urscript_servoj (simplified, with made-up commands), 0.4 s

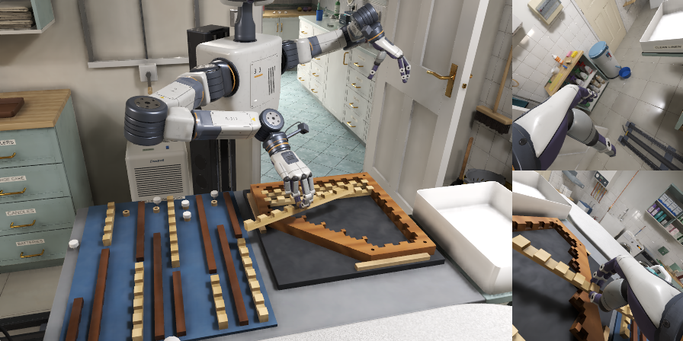R joints 99 76 -112 137 30 -80 96, 480 -333 102, 23 -9 -97, 88 -41 25, 13, tips 15 32 124, 24 59 125, 6 60 125, -11 42 56, -22 42 51. L joints 104 71 -72 129 77 -101 70, 450 299 279, 0 0 -100, -95 -30 0, 96, tips 15 12 123, 21 -106 124, 4 -106 125, -13 -107 122, -28 -104 102. Torso joints 677. Base. Camera 921 -1163 700, -51 72 -48, 81 58 1
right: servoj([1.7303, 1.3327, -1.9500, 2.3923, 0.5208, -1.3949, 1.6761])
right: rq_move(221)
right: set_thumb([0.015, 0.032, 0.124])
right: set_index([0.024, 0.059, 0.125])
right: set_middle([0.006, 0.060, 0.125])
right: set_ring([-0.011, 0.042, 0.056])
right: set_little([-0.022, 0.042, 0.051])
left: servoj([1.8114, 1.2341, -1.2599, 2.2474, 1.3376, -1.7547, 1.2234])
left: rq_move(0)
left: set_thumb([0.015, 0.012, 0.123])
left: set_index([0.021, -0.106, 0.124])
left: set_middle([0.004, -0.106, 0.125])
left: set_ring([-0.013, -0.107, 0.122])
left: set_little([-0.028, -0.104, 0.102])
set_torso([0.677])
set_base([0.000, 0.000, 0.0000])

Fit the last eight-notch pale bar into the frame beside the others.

right: servoj([1.6564, 0.8071, -1.9015, 2.3143, 0.6586, -1.8792, 2.1796])
right: rq_move(255)
right: set_thumb([0.016, 0.050, 0.118])
right: set_index([0.022, 0.050, 0.122])
right: set_middle([0.005, 0.051, 0.121])
right: set_ring([-0.011, 0.043, 0.056])
left: servoj([1.8103, 1.2359, -1.2596, 2.2503, 1.3376, -1.7529, 1.2253])
set_torso([0.678])
